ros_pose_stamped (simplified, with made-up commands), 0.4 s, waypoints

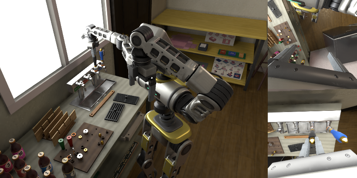R 68 -773 344, 1 -1 -100, -75 -66 0, 18. L 280 138 643, 0 0 -100, 0 100 0, 110. Base. Camera 665 661 1124, -45 -67 -59, -82 57 -1
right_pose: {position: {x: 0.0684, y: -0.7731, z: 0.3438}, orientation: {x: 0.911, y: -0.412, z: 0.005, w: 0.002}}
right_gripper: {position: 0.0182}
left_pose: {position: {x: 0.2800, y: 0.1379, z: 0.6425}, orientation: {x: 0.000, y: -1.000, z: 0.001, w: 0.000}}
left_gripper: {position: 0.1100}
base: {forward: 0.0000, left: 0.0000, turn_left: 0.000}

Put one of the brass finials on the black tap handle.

right_pose: {position: {x: 0.0695, y: -0.7748, z: 0.3328}, orientation: {x: 0.910, y: -0.414, z: 0.005, w: -0.001}}
right_gripper: {position: 0.0000}
left_pose: {position: {x: 0.2796, y: 0.1361, z: 0.6430}, orientation: {x: 0.000, y: -1.000, z: 0.000, w: 0.000}}
base: {forward: 0.0000, left: 0.0000, turn_left: 0.001}
